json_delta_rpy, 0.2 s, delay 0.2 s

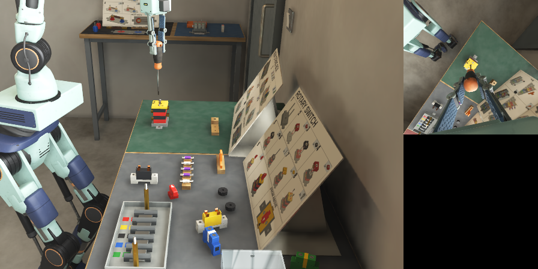R 384 228 294, 3 -2 -100, 36 93 -1, 31. Base. Camera 956 -1118 681, -25 86 -45, 96 30 2

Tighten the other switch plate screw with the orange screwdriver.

{"arm": {"position": {"x": 1.2, "y": 6.6, "z": -5.1}, "rotation": {"roll": -0.1, "pitch": -0.2, "yaw": 11.1}, "grip": 0.16}}
